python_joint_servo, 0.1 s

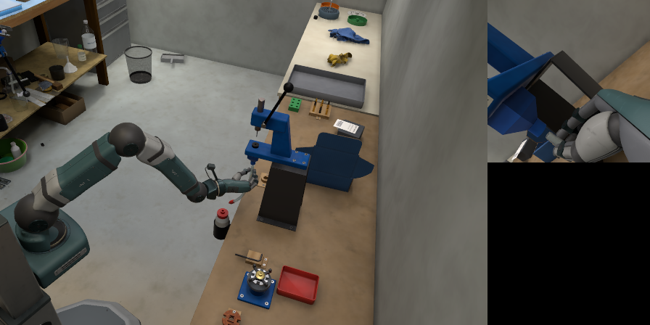R joints 30 49 101 -54 94, 702 -335 181, 99 12 -4, 11 -99 -11, 5, tips 14 36 125, 22 55 126, 4 58 126. Torso joints 616. Base. Camera -254 -847 1169, 65 38 -66, 56 -82 9
arm.servo_j([0.527, 0.849, 1.769, -0.951, 1.637])
arm.gripper.move(0.005)
arm.move_thumb(0.014, 0.036, 0.125)
arm.move_index(0.022, 0.055, 0.126)
arm.move_middle(0.004, 0.058, 0.126)
torso.move(0.616)
base.move(0.000, 0.000, 0.000)

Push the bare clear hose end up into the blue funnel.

arm.servo_j([0.527, 0.836, 1.773, -0.955, 1.639])
arm.gripper.move(0.000)
arm.move_thumb(0.017, 0.060, 0.116)
arm.move_index(0.020, 0.041, 0.120)
arm.move_middle(0.004, 0.049, 0.122)
